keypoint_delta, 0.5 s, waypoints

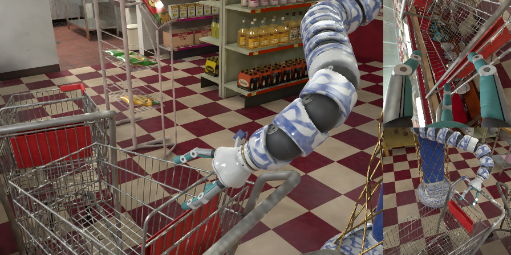R -2 475 738, -69 61 38, 48 78 -40, 101, tips 0 -64 152, 48 28 154, -48 28 154. Camera 1402, -1 42 91, 100 2 0

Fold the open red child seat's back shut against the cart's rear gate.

R539417487469468498519533476t500482494i522513492m476513492
